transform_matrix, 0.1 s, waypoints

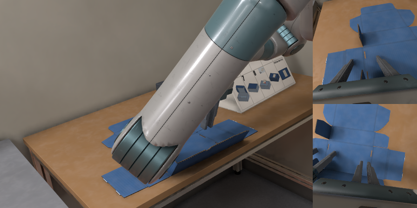R 465 -80 859, 25 0 -97, -30 -95 -8, 16. L 553 116 799, 55 -19 -81, -32 -95 0, 89. Base. Camera -94 857 1402, 59 -71 -38, -79 -60 -10
right matrix: 0.920 -0.300 0.252 0.465 -0.309 -0.951 -0.003 -0.080 0.241 -0.076 -0.968 0.859; gripper: 0.016
left matrix: 0.770 -0.317 0.554 0.553 -0.257 -0.949 -0.185 0.116 0.584 0.000 -0.812 0.799; gripper: 0.089
base: 0.000 0.000 0.000

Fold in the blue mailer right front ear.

right matrix: 0.927 -0.300 0.226 0.359 -0.328 -0.940 0.096 -0.122 0.183 -0.163 -0.969 0.889; gripper: 0.000
left matrix: 0.780 -0.315 0.541 0.553 -0.262 -0.949 -0.176 0.116 0.569 -0.005 -0.822 0.789; gripper: 0.090
base: 0.000 0.000 0.001
